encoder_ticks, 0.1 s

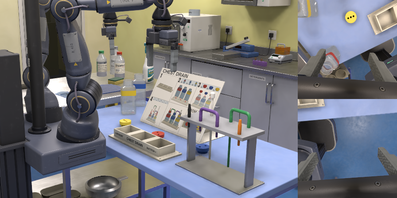R joints 45 -19 10 92 -13 95 -38, 227 -430 1270, 0 0 -100, 0 -100 0, 110. L joints -25 15 -11 83 -15 85 -18, 446 186 1223, 3 -3 -100, -56 -83 1, 78. Torso joints 588. Base. Camera -694 -1498 1534, 61 75 -26, 78 -63 1
2562,1830,2158,3092,1900,3129,1613,110,1765,2216,1928,2994,1872,3019,1843,78,588,0,0,2048

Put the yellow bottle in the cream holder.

2562,1831,2159,3092,1899,3130,1614,110,1849,2279,1924,2959,1888,2960,1659,78,588,0,0,2048
